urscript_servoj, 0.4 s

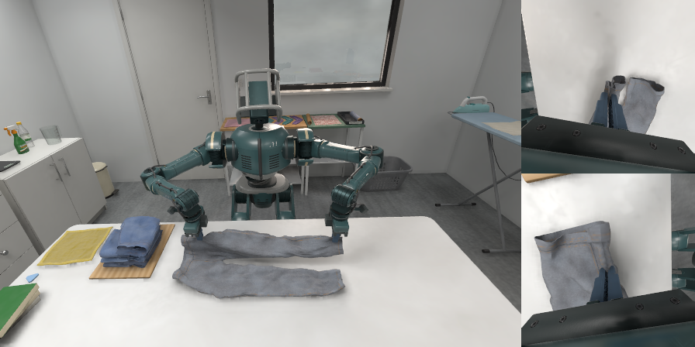R joints 81 48 -77 96 95 -105 -38, 437 -241 127, -24 1 -97, -97 5 24, 3. L joints 99 49 -101 90 102 -93 -54, 476 273 137, -16 0 -99, 98 -8 -16, 5. Torso joints 294. Base. Camera 1217 28 803, -89 -2 -46, -1 100 -4
servoj([1.4085, 0.8420, -1.3469, 1.6831, 1.6603, -1.8385, -0.6577]) # right
rq_move(249) # right
servoj([1.7292, 0.8545, -1.7570, 1.5658, 1.7731, -1.6268, -0.9499]) # left
rq_move(244) # left
set_torso([0.294])
set_base([0.000, 0.000, 0.0000])

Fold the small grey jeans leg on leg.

servoj([1.5283, 0.6890, -1.5232, 1.3439, 1.7546, -1.8515, -0.8129]) # right
rq_move(246) # right
servoj([1.6945, 0.6823, -1.7583, 1.2401, 1.8265, -1.7069, -1.0820]) # left
set_torso([0.292])
